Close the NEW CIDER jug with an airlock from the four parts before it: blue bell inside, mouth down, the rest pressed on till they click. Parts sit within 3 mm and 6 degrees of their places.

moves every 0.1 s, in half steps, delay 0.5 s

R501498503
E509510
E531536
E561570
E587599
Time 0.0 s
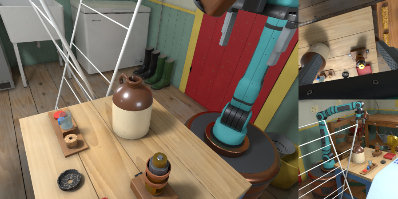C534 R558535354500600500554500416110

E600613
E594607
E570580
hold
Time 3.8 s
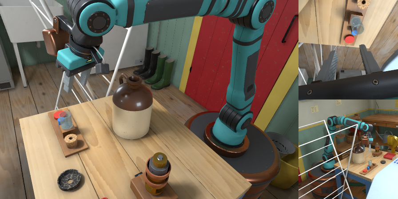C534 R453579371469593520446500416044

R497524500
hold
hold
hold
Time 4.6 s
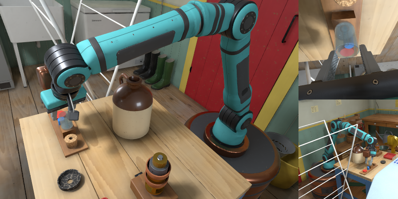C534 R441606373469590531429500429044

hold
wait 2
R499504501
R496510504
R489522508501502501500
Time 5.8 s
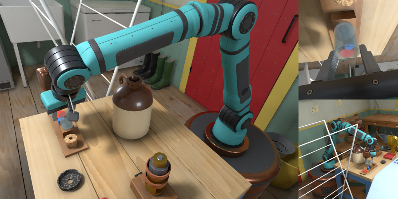C534 R440608374469590531429500429044

hold
hold
R501498501500500500475
hold
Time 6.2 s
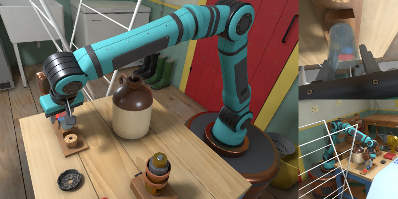C534 R437612376469590531429500430044

hold
hold
R503494500
R501482499500498500497
R501468499500492500500
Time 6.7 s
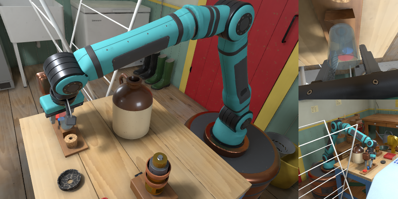C534 R437612375469590531429500430036

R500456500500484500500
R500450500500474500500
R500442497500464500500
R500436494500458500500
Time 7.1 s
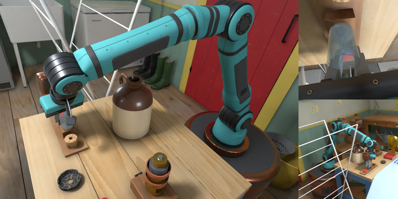C534 R437612376469590531429500430022

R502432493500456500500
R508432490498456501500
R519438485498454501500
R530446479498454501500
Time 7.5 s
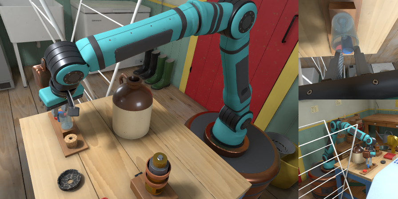C534 R437605375466590528437500422022

R541464474500456500500
R545484470500462500500
R545504470500472500500
R535508476498482500500
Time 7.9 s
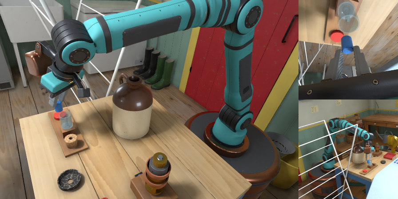C534 R438593374460590517461500408022

R523508487
hold
R504500500500500500500
hold
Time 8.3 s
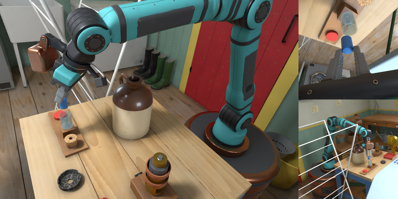C534 R445588369456590506487501401022

R502496502
hold
hold
hold
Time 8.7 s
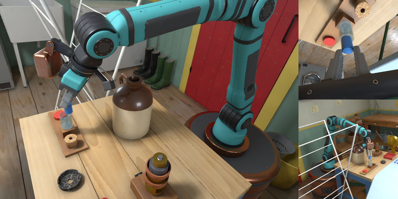C534 R448589366456590503492500400022

R502496500
hold
hold
R502496502
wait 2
R490502503498500500500
R480506504496500500500
R478514506
R488518503
R496524502
R500528500
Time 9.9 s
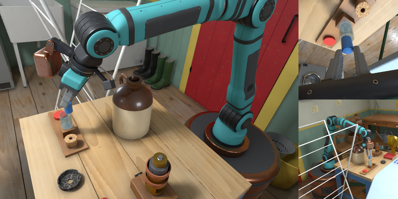C534 R448589366456590503492500400022

R502530500
R502528500
hold
R502506502
